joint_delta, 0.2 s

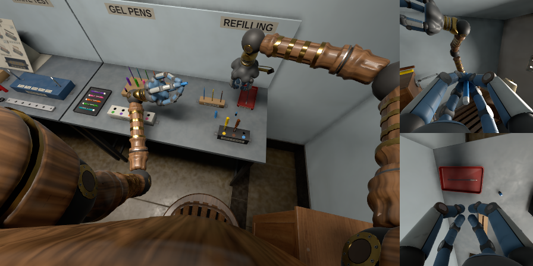R joints 27 86 -98 94 71 -78 -61, 770 -58 153, 25 -3 -97, -62 76 -18, 18, tips 0 -18 179, 19 0 179, 0 19 179, -19 0 179. L joints 33 10 -11 95 127 -102 155, 560 202 293, -2 -87 50, 66 36 66, 7, tips 0 12 179, 13 0 179, 0 -14 179, -13 0 179. Torso joints 368. Camera 101 14 774, 47 11 -88, 22 -98 0

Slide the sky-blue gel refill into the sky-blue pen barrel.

R431504519447557471486501t500499500i501500501m500500501r499500500 L500500500504500502503493t500493496i488499494m501510495r514501492 T497
